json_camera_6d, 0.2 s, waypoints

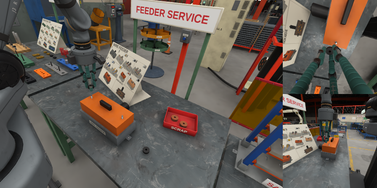R -258 -41 689, -7 79 61, 34 60 -73, 27. Base. Camera 1385, 7 -80 -60
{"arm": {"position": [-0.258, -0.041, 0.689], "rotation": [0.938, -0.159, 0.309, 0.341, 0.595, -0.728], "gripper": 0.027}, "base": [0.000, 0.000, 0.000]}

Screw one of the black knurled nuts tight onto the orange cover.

{"arm": {"position": [-0.265, -0.021, 0.670], "rotation": [0.867, -0.251, 0.430, 0.493, 0.552, -0.672], "gripper": 0.018}, "base": [0.000, 0.000, 0.001]}
